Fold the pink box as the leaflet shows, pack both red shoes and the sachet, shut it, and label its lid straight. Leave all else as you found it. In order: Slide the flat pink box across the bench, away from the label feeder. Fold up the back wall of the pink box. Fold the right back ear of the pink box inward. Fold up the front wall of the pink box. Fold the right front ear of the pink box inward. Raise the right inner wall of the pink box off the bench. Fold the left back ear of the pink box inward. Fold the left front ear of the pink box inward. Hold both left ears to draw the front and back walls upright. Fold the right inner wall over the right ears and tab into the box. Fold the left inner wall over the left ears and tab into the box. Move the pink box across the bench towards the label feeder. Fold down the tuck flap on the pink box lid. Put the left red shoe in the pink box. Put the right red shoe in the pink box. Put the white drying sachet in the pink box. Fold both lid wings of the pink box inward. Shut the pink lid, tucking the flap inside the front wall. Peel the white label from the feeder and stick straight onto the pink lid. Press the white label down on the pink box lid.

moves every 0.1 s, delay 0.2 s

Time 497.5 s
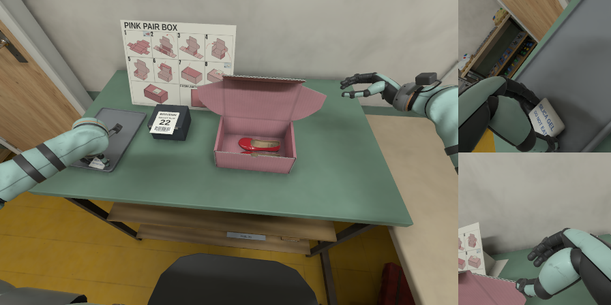C554 R580583361412540524526500597030t513518604i518560605m503561605e619588257 L392635339497600501596503474053t512496604i517431606m503430606e379580268 E506550

L499496499t501485500i500507500m500505500
L498491499t501485499
L499482499t501489499m500505499
L500471499t501489499i500508499m500508499
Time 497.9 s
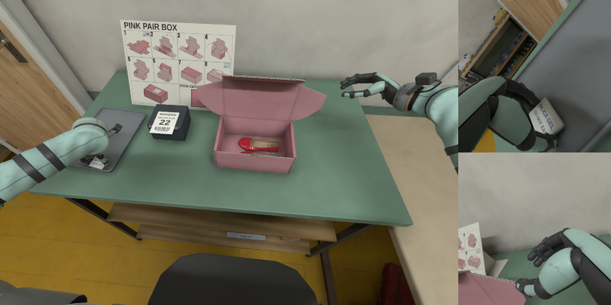C554 R580583360412540524526500597030t513518604i518560605m503561605e619588257 L392635339497600501596503474046t512491604i518433605m503432605e379580268 E506550

L500457499t501488499i500509499
L500450499
L500466498
L500488499
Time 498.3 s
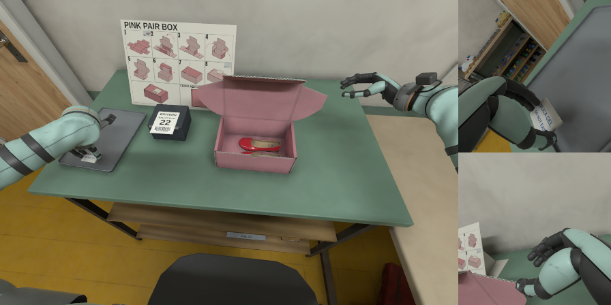C554 R580583360412540524526500597030t513518604i518560605m503561605e619588257 L392623339497600501596503474043t513489605i517434605m503433606e377573268 E506550

hold
L500499499
L504498499500502500500
L523494502500512500500
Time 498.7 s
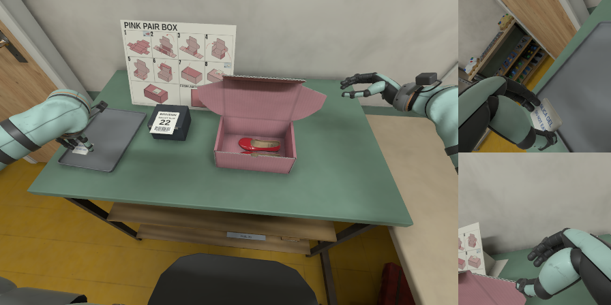C554 R580583360412540524526500597030t513518604i518560605m503561605e619588257 L392615339497600501596503474043t513489605i517435605m503433606e375568269 E506550

L543491505500523500500
L551490505500528500500
L552490505500528500500
L553489506500528500500e514515515
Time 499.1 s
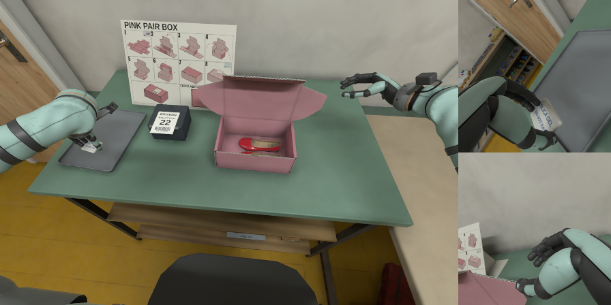C554 R580583360412540524526500597030t513518604i518560605m503561605e619588257 L402613340497600502590503457043t513489605i517435605m503433606e377570271 E506550

L552489506500529499500
L552490506501529499500
L552490506501529499500
L553489506500529499500
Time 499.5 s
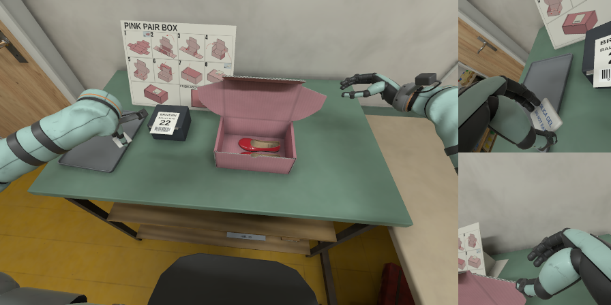C554 R580583360412540524526500597030t513518604i518560605m503561605e619588257 L425609343497600502563503423043t513489605i517435605m503433606e382576277 E506550

L555489506500528500500
L557491507500524500500
L560494507500520499500
L562496506500514499500
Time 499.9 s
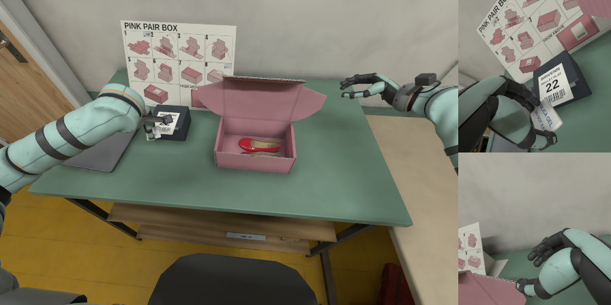C554 R580583360412540524526500597030t513518604i518560605m503561605e619588257 L449605346498600504524504403042t513489605i517435605m503433606e391579286 E506550

L562497505500510499500
L562498505500508499500
L562500506501508499500t500487498
L559506506501507499500
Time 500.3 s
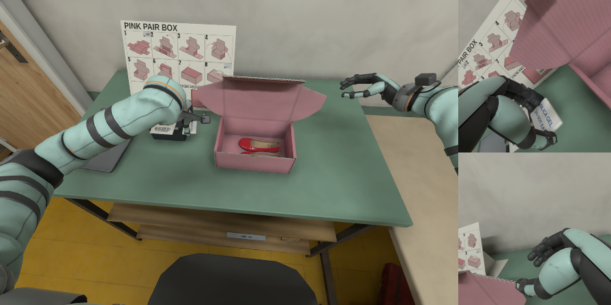C554 R580583360412540524526500597030t513518604i518560605m503561605e619588257 L476604349499600503501503400042t513489605i517435605m503433606e409582299 E506550

L552515505500506499500
L531534503500504499500
L509551502501502499500
L498552501
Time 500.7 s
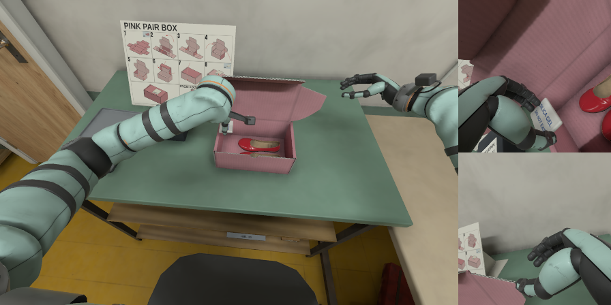C554 R579583360412540524526500597030t513518604i518560605m503561605e619588257 L501607352500600503490503401042t512489604i517435605m503433606e429584306 E506550

L494544500
L495534499500500499500
L498525499
L499513499
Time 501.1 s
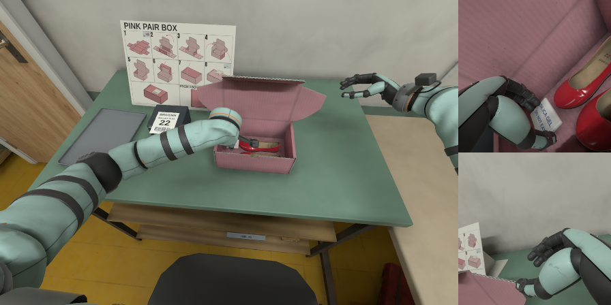C554 R579583360412540524526500597030t513518604i518560605m503561605e619588257 L504628352500600504488504401042t512489604i517435605m503433606e431592301 E506550

hold
hold
hold
Lt500491499i500505499m500505498
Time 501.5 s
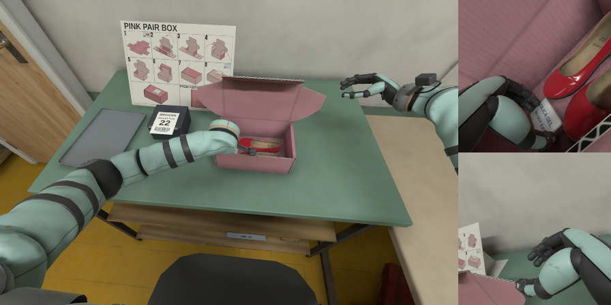C554 R579583360412540524526500597030t513518604i518560605m503561605e619588257 L503635353501600504488504401042t512489604i517435605m503433606e430594300 E506550

Lt500497500i500502500m500502500
L498501499t500501500i500499500m500499500
Lt500501500i500498500
Lt500501500i500498500m500498500
Lt500502500i500497500m500497500
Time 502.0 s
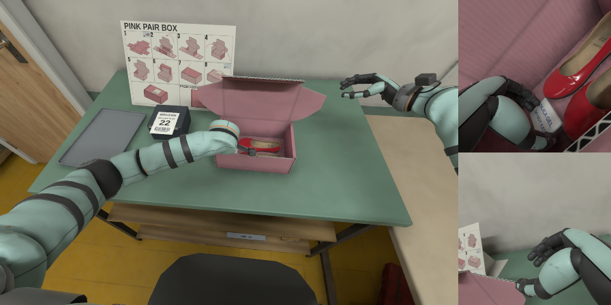C554 R579583360412540524526500597030t513518604i518560605m503561605e619588257 L503635353501600505488505401045t512491604i517435605m503433605e430594300 E506550

Lt500504500i500495500m500495501
Li500494500m500495501
Lt500501500m500495501
Li500497500
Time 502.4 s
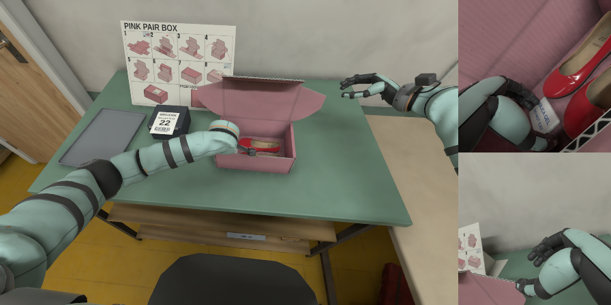C554 R579583360412540524526500597030t513518604i518560605m503561605e619588257 L503635353501600504488504401051t512494604i517431605m503430605e430594300 E506550

L499497499m500498500
L499483499
L499472499m500501500e499490508
L499479499t500499500i500501500m500502500
